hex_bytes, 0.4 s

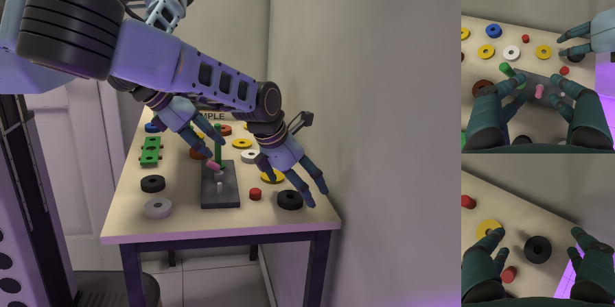R 134 377 636, 42 87 27, 54 0 -84, 100, tips 18 -58 131, 19 58 131, -19 58 131, -19 -58 131. L -44 314 701, 62 75 23, 34 1 -94, 36, tips 19 26 131, 19 -26 131, -19 -26 131, -19 25 131. Base. Camera 424, 0 44 90, 100 0 0

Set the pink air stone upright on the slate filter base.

8008008008008008001B98008008008008008008008008008008008007DA80E8AA66395D965ADC800800800800800800800800800800800800800800800
